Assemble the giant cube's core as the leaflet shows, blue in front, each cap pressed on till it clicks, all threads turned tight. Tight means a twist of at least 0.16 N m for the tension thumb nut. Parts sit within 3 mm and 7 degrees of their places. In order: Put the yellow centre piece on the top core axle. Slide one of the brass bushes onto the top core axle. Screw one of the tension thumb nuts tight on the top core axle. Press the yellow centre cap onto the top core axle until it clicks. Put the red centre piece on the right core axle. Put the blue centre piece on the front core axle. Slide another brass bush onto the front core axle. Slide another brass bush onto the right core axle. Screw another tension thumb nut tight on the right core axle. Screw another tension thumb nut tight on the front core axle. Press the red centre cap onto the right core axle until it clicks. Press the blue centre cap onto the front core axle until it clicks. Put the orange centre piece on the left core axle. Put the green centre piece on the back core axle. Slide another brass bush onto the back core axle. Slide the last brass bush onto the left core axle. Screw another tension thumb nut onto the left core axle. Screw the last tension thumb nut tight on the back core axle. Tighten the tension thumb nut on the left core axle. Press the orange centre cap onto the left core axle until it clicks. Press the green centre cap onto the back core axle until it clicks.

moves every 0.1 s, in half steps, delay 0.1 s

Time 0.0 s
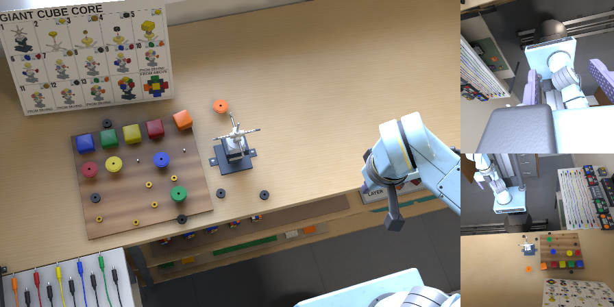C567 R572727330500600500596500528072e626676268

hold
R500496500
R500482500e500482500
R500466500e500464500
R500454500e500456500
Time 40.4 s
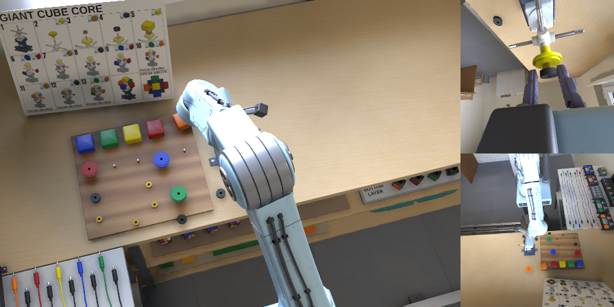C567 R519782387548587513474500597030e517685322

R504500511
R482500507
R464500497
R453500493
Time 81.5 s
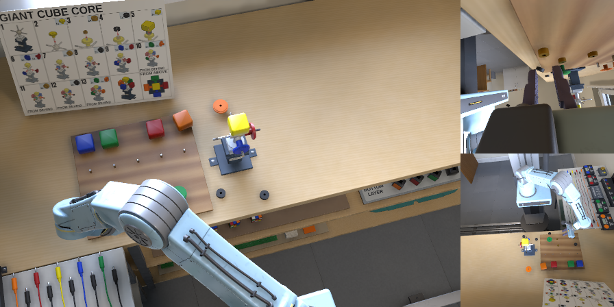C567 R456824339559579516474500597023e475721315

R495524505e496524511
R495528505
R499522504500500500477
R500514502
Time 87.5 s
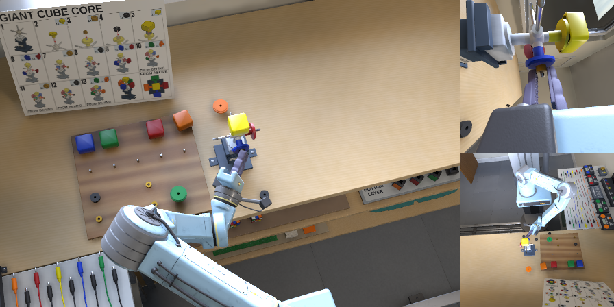C567 R522798378537483591476403492015e465738309

hold
hold
R500500502498500500510
R500502500498500500508
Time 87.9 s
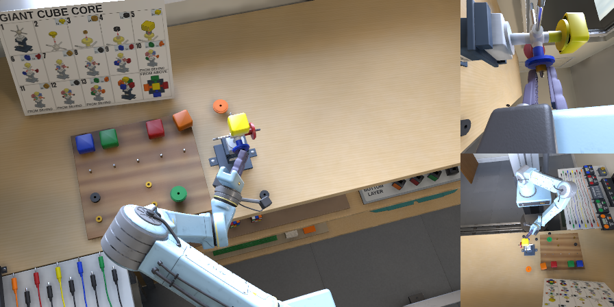C567 R522798378537484591475403493015e466737309

R501504494
R501506486
R500506478
R497504473498500498500
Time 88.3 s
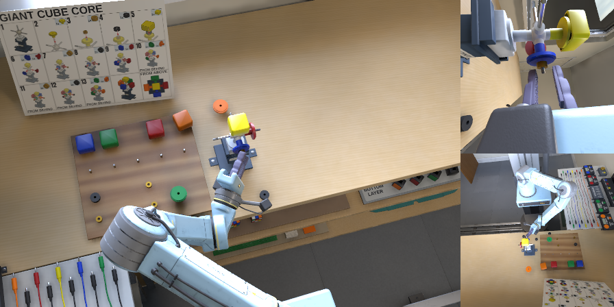C567 R522799376537485592475403494023e465738309

R483508472488498489500
R466514477476498479500
R440526482462496468500
R417534487451494460500
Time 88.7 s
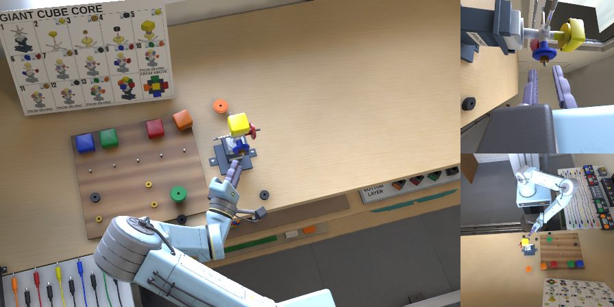C567 R517802370535492594464407505023e463736304

R402540491445492456500
R397542496445492456500
R399540496447494459500
R403538497449494459500e500472471
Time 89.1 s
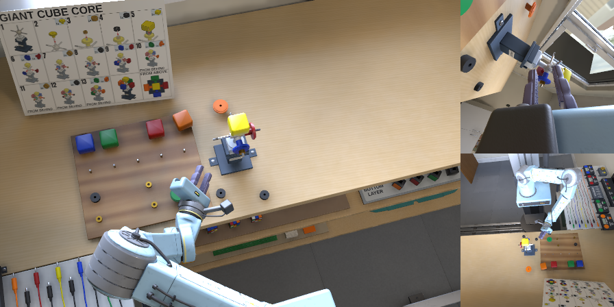C567 R496810368531519593436431535023e462727295

R411534498454492464500e498484479
R421530498460494467500
R429528498463494470500
R433528499461494470500
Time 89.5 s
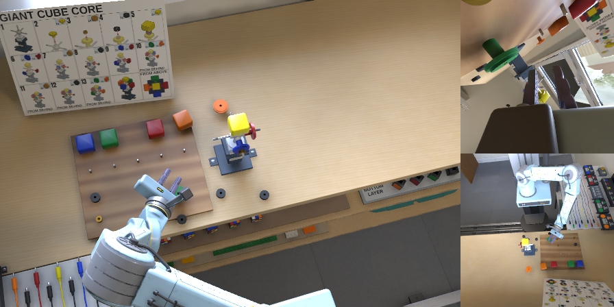C567 R477817367535539585420465549023e462723291

R439528500463494470500
R453524501469496473500
R469518500475496481500
R488510500486498489500e500508508
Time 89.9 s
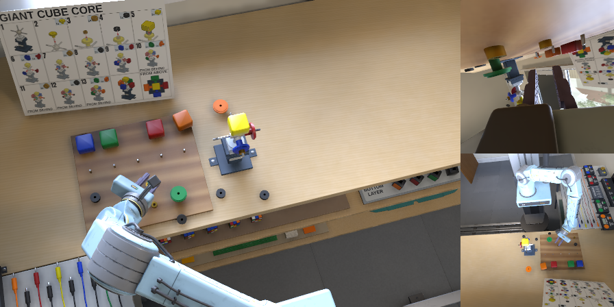C567 R465823367542551575414495551023e463724296

R494506499e496506497
hold
hold
hold
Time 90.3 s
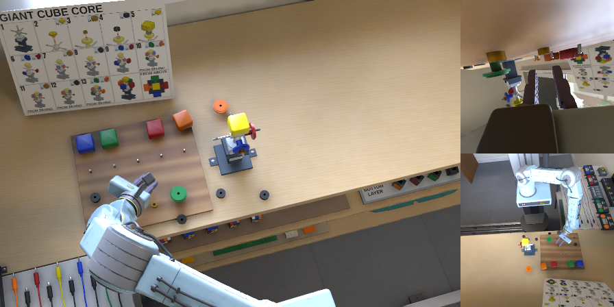C567 R464824367543553573414500551023e463725297

hold
hold
R496514501
R491526502
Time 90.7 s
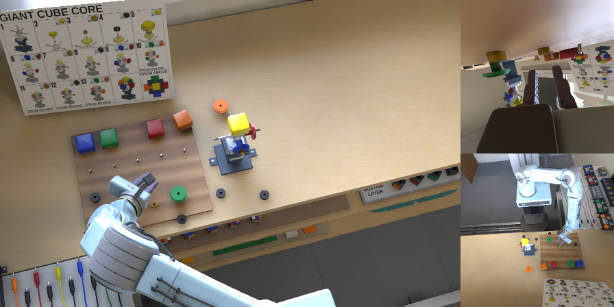C567 R464824367543553573414500551023e463725297

R493530503
R498524502500500500477
R498514502
R498506502
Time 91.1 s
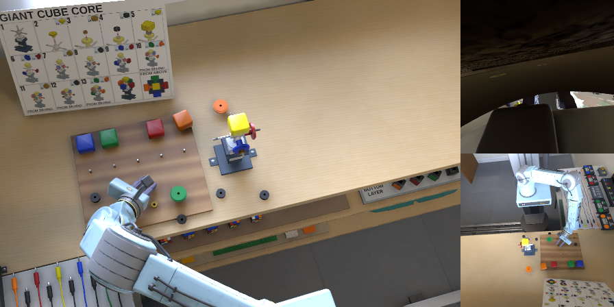C567 R463830367543553573414500551019e462730298

hold
hold
hold
hold
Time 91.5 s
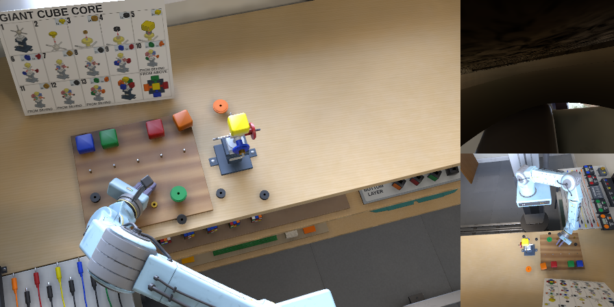C567 R463830368543553573414500551015e462731298

hold
R500492502
R502480500498500502500
R516462501492506511500
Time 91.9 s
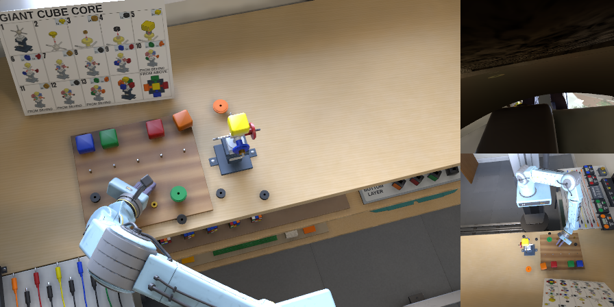C567 R462829368543553573414500551015e462730298

R532448502484510521500
R554432505478514530500
R573422504473518533500
R584416507473518535500
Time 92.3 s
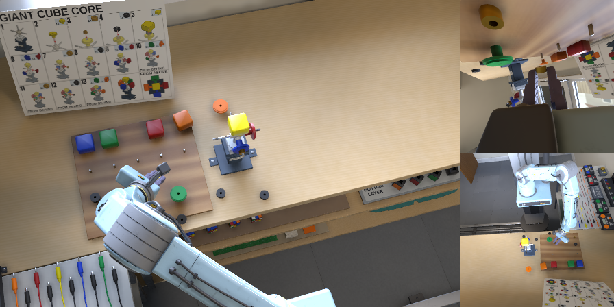C567 R471816368538569562419492558015e471713303

R586418507473518535500
R587416505473518535500
R586416507473518535500e642406516
R582422506475516534500e628424501
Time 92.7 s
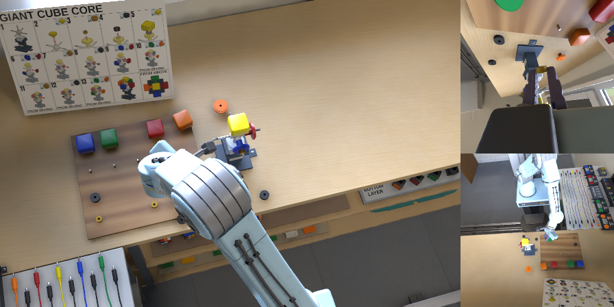C567 R489798370524587542430485570015e499687312

R580426508475516534500e627436497
R580434510475516532500e622452500
R577444513476514530500e612466502
R578452518478514530500e600478502
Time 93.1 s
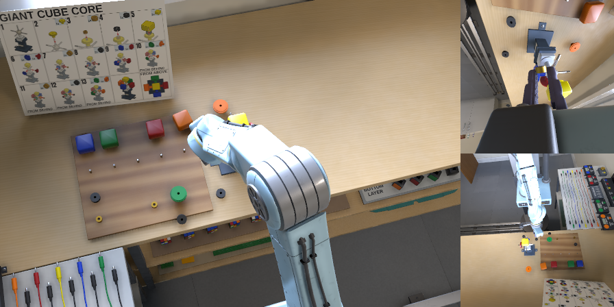C567 R506783372506597524442484580015e526673311

R577468524478514530500e583494513
R574484529478514530500e580508528
R570500537475514532500e583522545
R575524552472518537500
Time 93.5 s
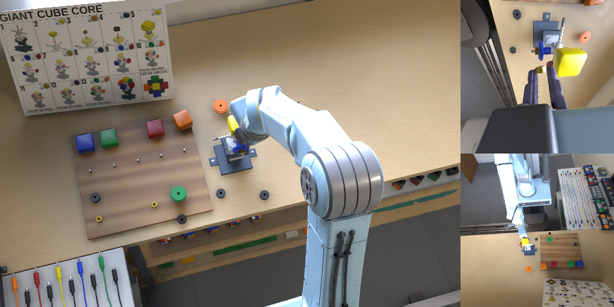C567 R523776377486599508454486588015e545671314

R569550563469518541500
R551566559470518539500
R531566547474518536500
R510550531482514527500
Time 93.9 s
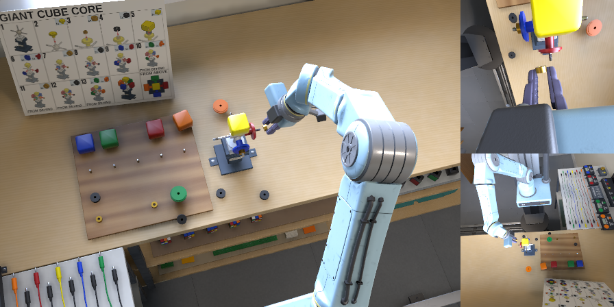C567 R535787390459591490469496595015e565685331

R501528515489508516500
R497512504495504507500
hold
hold
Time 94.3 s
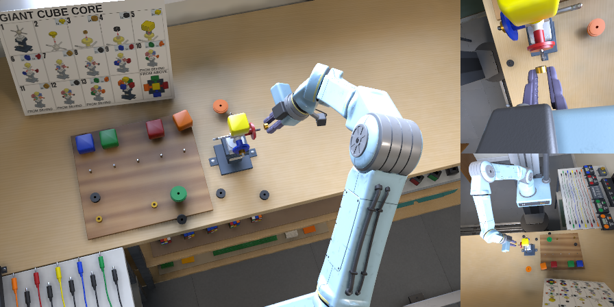C567 R536792393448585486475500597015e572696339

hold
hold
hold
hold
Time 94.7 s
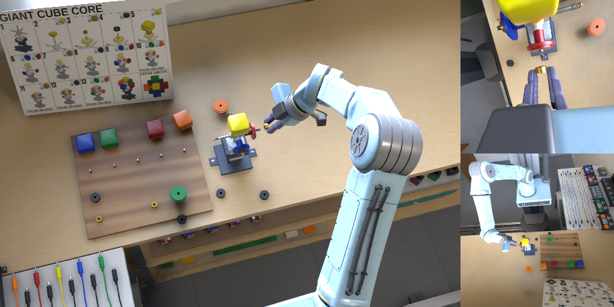C567 R536792393449585486475500597015e572696339

hold
hold
hold
hold
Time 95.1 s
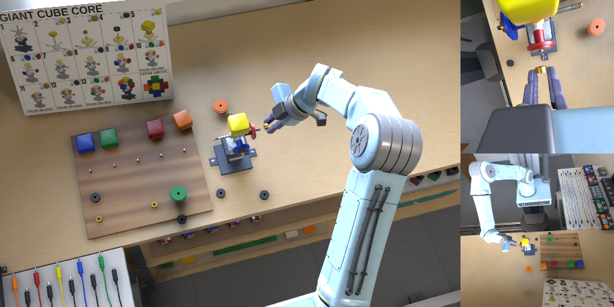C567 R536792393449585486475500597015e572696339

R500510502
R497522504
R493522505
R491516502
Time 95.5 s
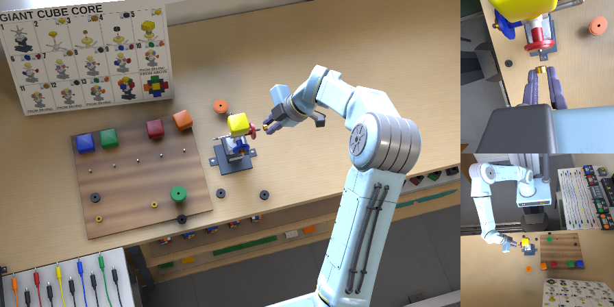C567 R536795393449585486475500597015e572697340

R490508500
R490504498
R490500498
R491500496
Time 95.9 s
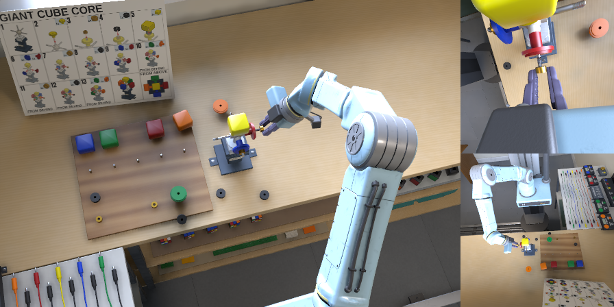C567 R534797393449585486475500597015e572699341

R492500498
hold
hold
hold
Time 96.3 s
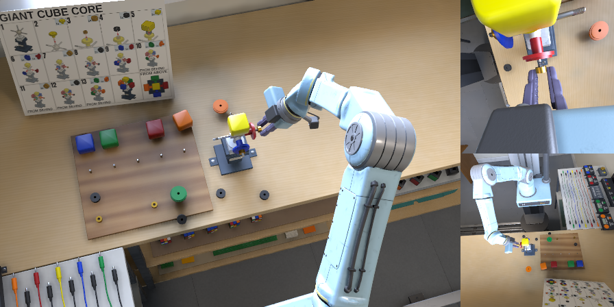C567 R532797393449585486475500597015e571698341

hold
R495500493500510500500
R490500488500518500500
R488500489500512500500
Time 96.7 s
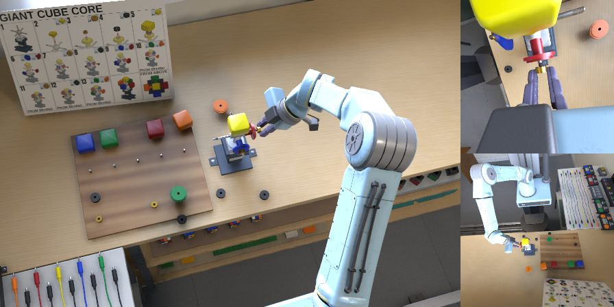C567 R532797392448585489480500598015e571698340

R488502489
R489502492
R493500495498494500500
R495500497498488500500
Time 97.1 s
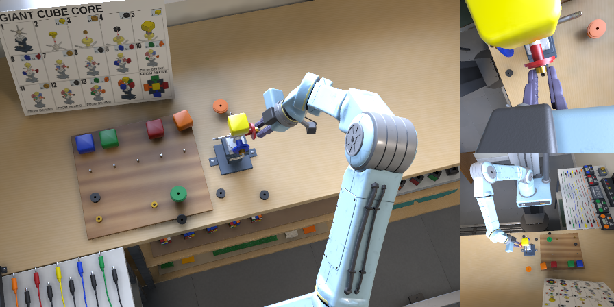C567 R530797392448585491483500599015e570696339

R496500501498484500500
R498500502500488500500
hold
hold
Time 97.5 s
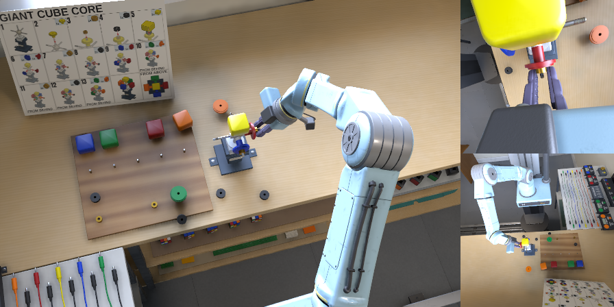C567 R530797392449585487475500597015e570698341

R500500500500500500510
R500500500500500500508
R506498499
R513494498
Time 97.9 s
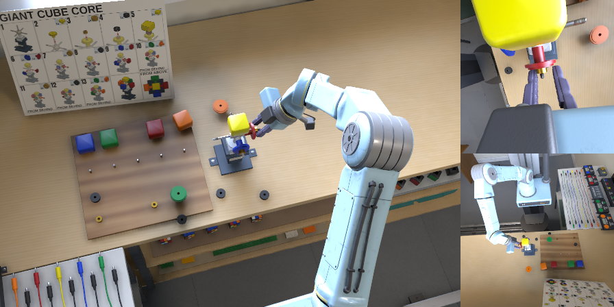C567 R530797392449585487475500597023e570698341

R520488500
R524488503
R527494495501502486500
R528506481502504472510
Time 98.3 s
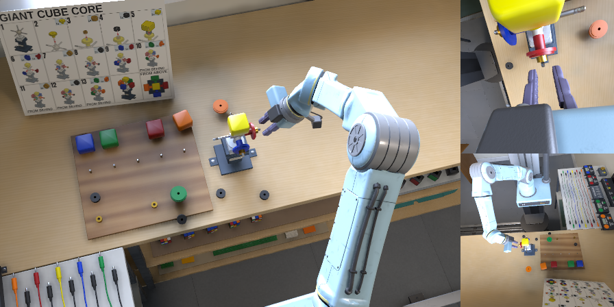C567 R535795392450586487475500597023e572697339

R533520460505504456500
R544536442507506444500
R547544430508508438500
R546546424508508438500
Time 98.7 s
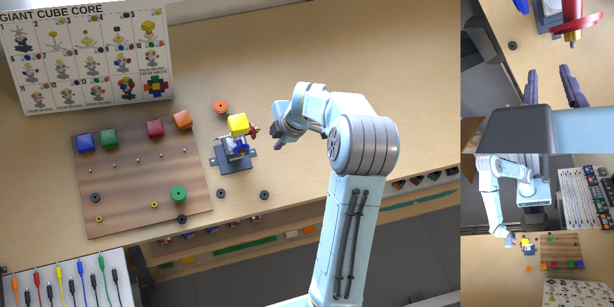C567 R543801383481598492480504598033e560689335

R537546428508508440500e384494487
R529542435507506446500e383512493
R520542441506506450500e370530496
R506538450506506452500e358546494
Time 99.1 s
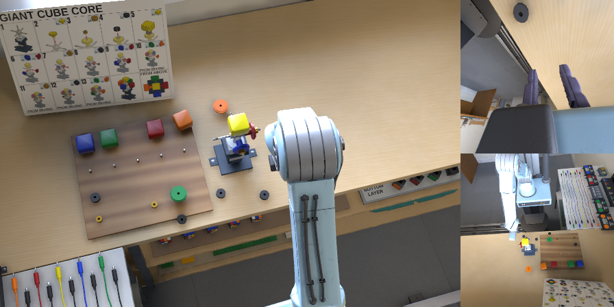C567 R550811368521598497488506599033e537687332

R495536456505504454500e353560489
R485538462506504452500e349576482
R472538468507506446500e344596473
R459536480507506442500e350610464
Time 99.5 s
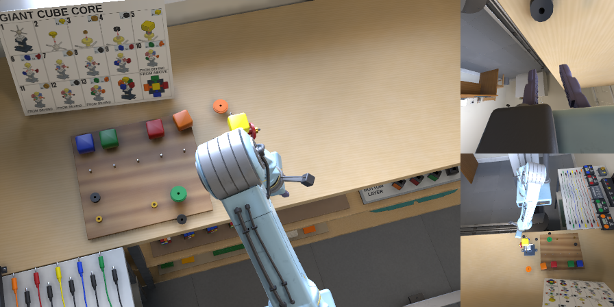C567 R548820358558582499495504600033e499705329

R456528495509506447500
R460520506507506456500
R472512507504504468500
R485506505502502480500
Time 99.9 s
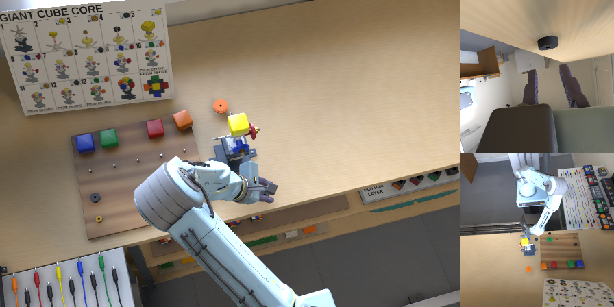C567 R540825357579561500500500600033e481721323

R495504503
hold
hold
hold
R500508502
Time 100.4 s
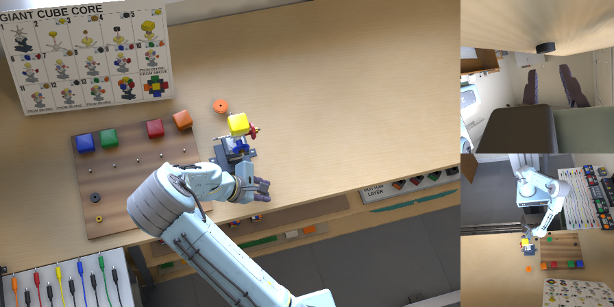C567 R539825358583556499501500600033e478726322

R499516506
R499524506
R499528504
R500524502
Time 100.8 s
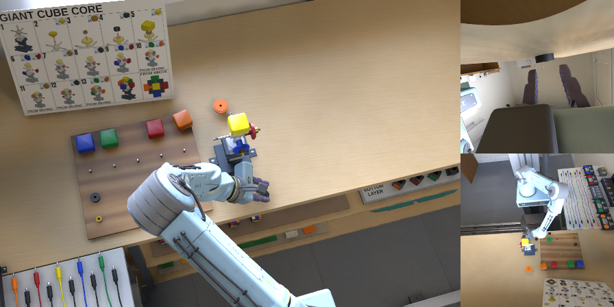C567 R539829359583556499501500600033e478729323

R502516502500500500478
R502508502
R499502504
hold
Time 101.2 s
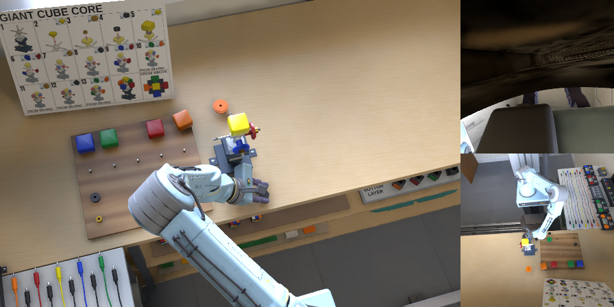C567 R539832359583556499501500600033e477733324

R500500500
hold
hold
hold
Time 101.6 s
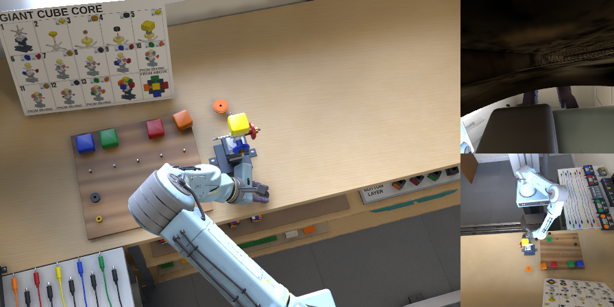C567 R539832359583556499501500600024e477732324

hold
R500484500
R502470498500500502500
R511466484495500513500
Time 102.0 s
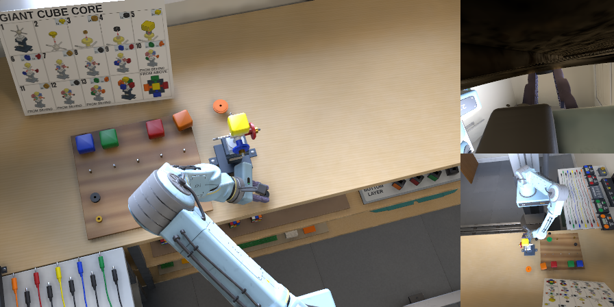C567 R539830359583556499501500600023e478731324

R524470470493500527500
R540464473489500543500
R547456489485500554500e633374539
R542454513485502556500e656382537
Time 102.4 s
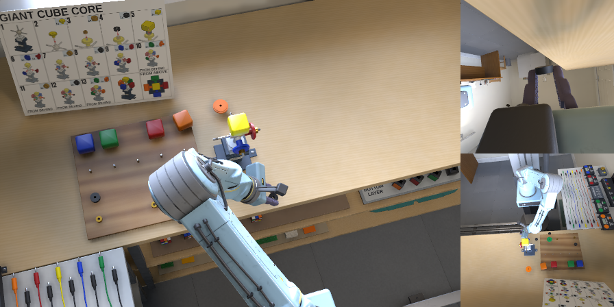C567 R545822355567574496499507600023e488715326

R533454531485502552500e662404528
R520454545488500551500e655426519
R505452558487500553500e642444512
R491450567487502555500e628466511
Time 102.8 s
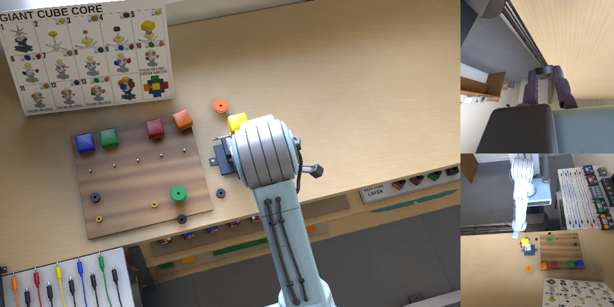C567 R551812362534593487495516599023e521693332

R477448575485502556500e622486514
R467446581484500560500e616504521
R461446584484500562500
R454448585483502564500
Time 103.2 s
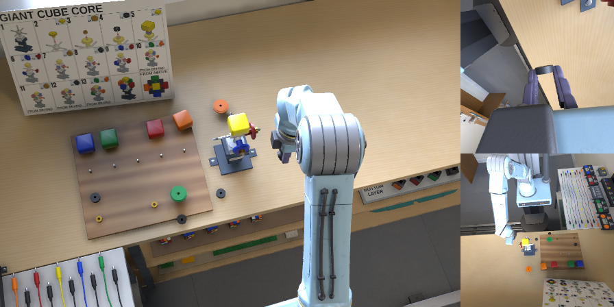C567 R544799381489596474485524596023e552691337

R459456571486502558500
R465468554488502551500
R473484531491500537500
R482494517493500525500
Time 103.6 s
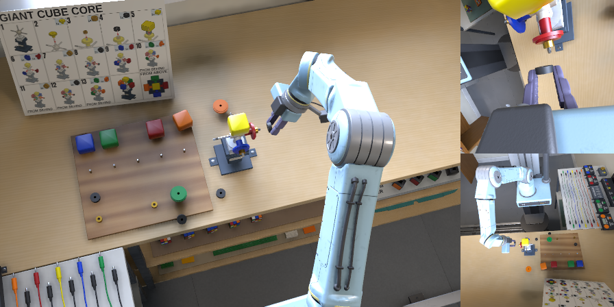C567 R537791392456583466476526594023e565701344

R491498506
R495500503
R498500502500500502500
hold
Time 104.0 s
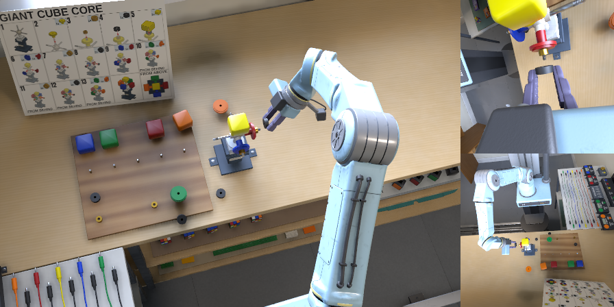C567 R536791393452580465475526593023e566702345

hold
hold
hold
R501514496
R499526494
